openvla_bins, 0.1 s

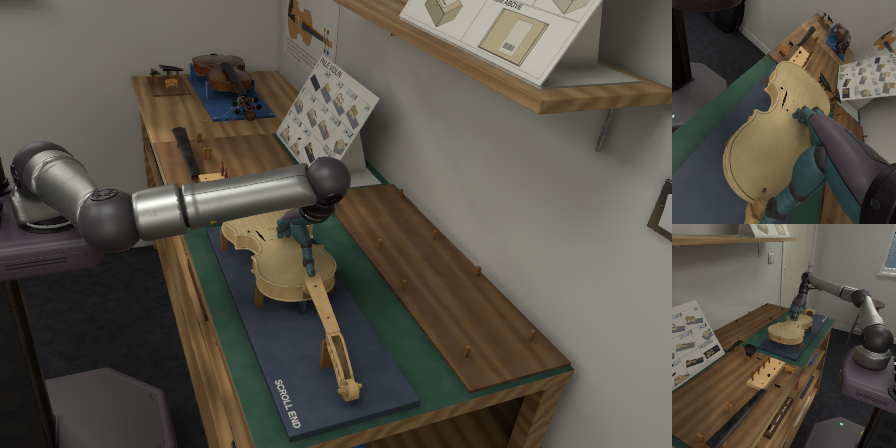R -79 68 1156, -4 90 44, -39 -42 82, 96, tips 15 -37 106, 21 130 107, 4 131 108, -12 131 104, -31 125 83. Base. Camera 775, 8 -85 -52

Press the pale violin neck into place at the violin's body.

127 129 129 130 128 129 255 128 128 128 128 128 128 128 128 128 128 128 128 128 128 128 128 128 128
